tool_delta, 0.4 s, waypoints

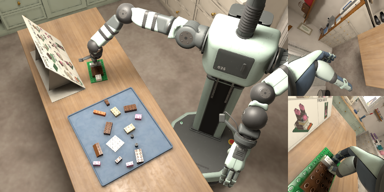R -275 1237 1102, 0 100 -8, -24 7 97, 10, tips 13 25 104, 20 47 105, 5 48 104, -9 36 47. L 270 890 344, 0 100 0, 41 0 91, 81, tips 13 10 103, 18 -89 104, 3 -89 105, -11 -90 102. Base. Camera 1280, 0 82 58, 100 0 0

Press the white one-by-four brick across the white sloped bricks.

R496502508500499500490t502519494i499492497m499494497r500500500 L501501500500500500500 B500500500
